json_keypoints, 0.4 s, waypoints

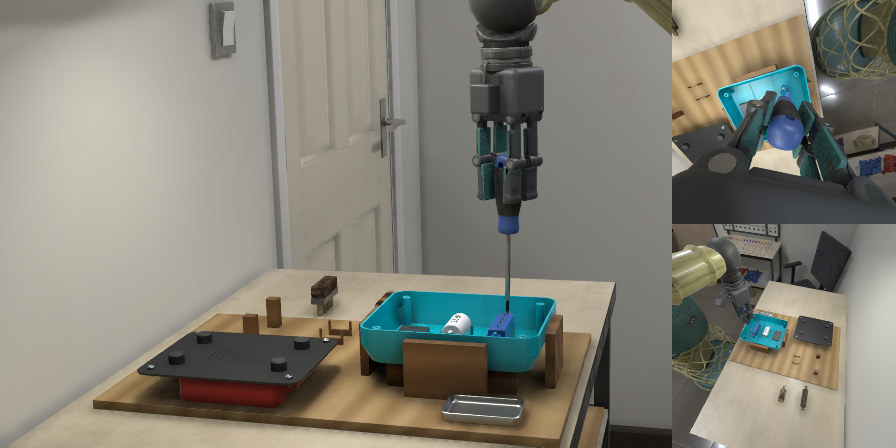R 534 -4 1096, 0 1 -100, -80 60 1, 31. Base. Camera 394 1362 1339, 25 -95 -20, -97 -25 -4
{"arm": {"points": [534.4, -5.5, 1216.4, 554.6, -19.1, 1096.2, 514.1, 11.4, 1096.6]}, "base": [0.0, 0.0, 0.000]}

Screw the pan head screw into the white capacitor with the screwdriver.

{"arm": {"points": [533.6, -5.1, 1223.6, 541.7, -9.8, 1103.5, 525.5, 2.4, 1103.7]}, "base": [0.0, 0.1, 0.000]}
